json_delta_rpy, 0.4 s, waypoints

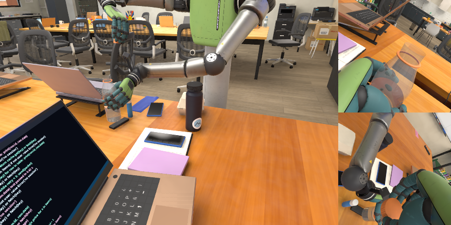R 527 -156 346, 25 4 -97, -17 99 -1, 30, tips 15 23 124, 21 68 126, 4 68 125, -12 63 122, -28 64 109. L 673 -73 138, 83 -36 -43, -41 -91 -1, 37, tips 15 -23 124, 21 -78 125, 3 -71 127, -12 -80 122, -27 -82 109. Camera 1053 717 489, -61 -65 -45, -72 69 -2

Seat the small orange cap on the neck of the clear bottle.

{"right": {"position": {"x": 0.2, "y": -0.3, "z": 0.2}, "rotation": {"roll": -0.1, "pitch": 0.0, "yaw": 0.0}, "grip": 0.16, "thumb": {"thumb_x": 0.7, "thumb_y": 14.6, "thumb_z": -3.8}, "index": {"index_x": -0.6, "index_y": -9.7, "index_z": -2.3}, "middle": {"middle_x": 0.0, "middle_y": -7.0, "middle_z": -3.0}, "ring": {"ring_x": 0.0, "ring_y": 0.8, "ring_z": 0.0}, "little": {"little_x": 0.1, "little_y": -0.2, "little_z": 0.0}}, "left": {"position": {"x": -64.8, "y": 47.9, "z": 0.0}, "rotation": {"roll": 0.0, "pitch": -0.1, "yaw": 0.2}, "grip": 0.22, "thumb": {"thumb_x": 0.0, "thumb_y": -13.0, "thumb_z": -2.0}, "index": {"index_x": -0.1, "index_y": 0.1, "index_z": 0.0}, "middle": {"middle_x": 0.6, "middle_y": 14.0, "middle_z": -5.0}, "ring": {"ring_x": 0.3, "ring_y": 1.5, "ring_z": -0.2}, "little": {"little_x": -0.1, "little_y": 0.0, "little_z": 0.0}}}
